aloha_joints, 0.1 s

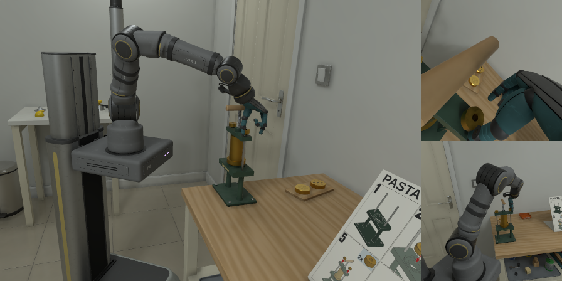R joints -121 -28 -120 94 0 44 -43, 538 -17 255, -1 -1 -100, 82 58 -1, 37, tips 12 0 104, 12 63 105, 6 36 62. Torso joints 537. Base. Camera 652 -937 503, -26 92 -30, 96 28 5
[-2.107, -0.484, -2.086, 1.633, 0.001, 0.761, -0.754, 0.46, 0.012, 0.000, 0.104, 0.012, 0.063, 0.105, 0.006, 0.036, 0.062, 0.537, 0.000, 0.000, 0.000]

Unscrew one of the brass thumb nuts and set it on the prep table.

[-2.139, -0.467, -2.084, 1.652, -0.001, 0.734, -0.717, 0.24, 0.007, 0.018, 0.103, 0.012, 0.063, 0.105, 0.006, 0.036, 0.062, 0.537, 0.000, 0.000, 0.000]
